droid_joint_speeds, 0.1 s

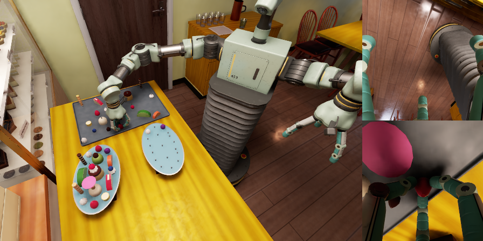R joints 80 57 -88 70 -123 98 92, 541 -471 24, 0 0 -100, 31 95 0, 24, tips 0 -19 147, 18 11 147, -17 10 147. L joints 129 59 -101 112 -109 130 -62, 392 311 311, 0 0 -100, 35 -94 0, 142, tips 0 82 147, 71 -41 147, -71 -41 147. Torso joints 335. Base. Camera 925 108 766, -59 -32 -74, -51 86 4

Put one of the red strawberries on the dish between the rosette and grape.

[0.02, 0.01, 0.00, 0.02, -0.01, 0.02, 0.00, 0.95, 0.000, 0.011, -0.004, -0.012, -0.006, -0.002, 0.012, -0.006, -0.007, 0.00, 0.00, 0.00, 0.00, 0.00, 0.00, 0.00, 0.00, 0.000, 0.000, 0.000, 0.000, 0.000, 0.000, 0.000, 0.000, 0.000, 0.000, 0.000, 0.000, 0.00]
